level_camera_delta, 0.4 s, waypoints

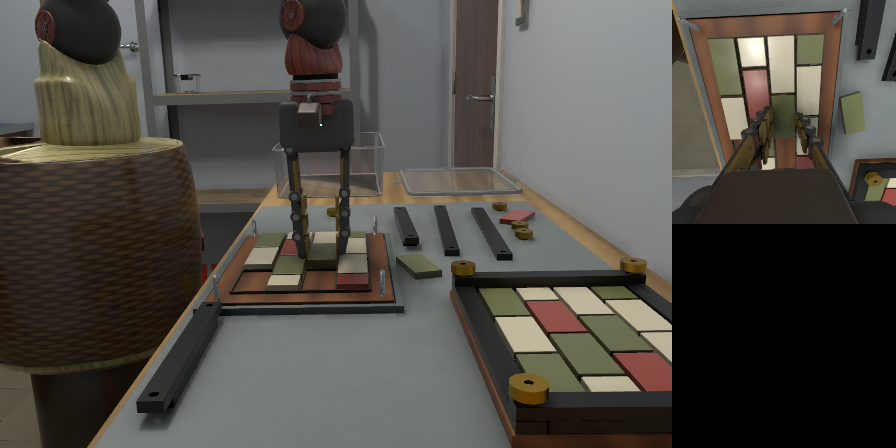R -24 213 780, 1 100 0, 100 -1 -3, 35. Camera 268, -1 24 97, 100 3 0

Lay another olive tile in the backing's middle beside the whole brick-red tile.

R500500500500500501515
